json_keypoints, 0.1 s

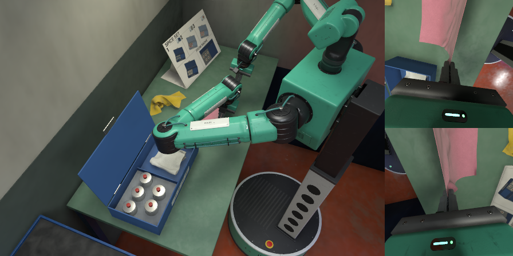R 476 -99 1029, 12 4 -99, 93 34 13, 2. L 390 150 1030, 13 5 -99, -93 -34 -14, 2. Base. Camera -140 946 2135, 42 -46 -78, -75 -66 -1
{"right": {"points": [461.3, -104.3, 1148.4, 465.7, -103.0, 1028.0, 486.1, -95.7, 1030.8]}, "left": {"points": [373.9, 143.7, 1148.8, 379.4, 146.1, 1028.5, 399.6, 153.4, 1031.5]}, "base": [0.0, 0.0, 0.000]}

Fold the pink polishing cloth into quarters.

{"right": {"points": [442.6, -111.2, 1129.0, 447.7, -109.6, 1008.7, 466.4, -102.9, 1011.3]}, "left": {"points": [355.0, 137.5, 1128.4, 361.1, 140.1, 1008.2, 379.7, 146.9, 1010.9]}}
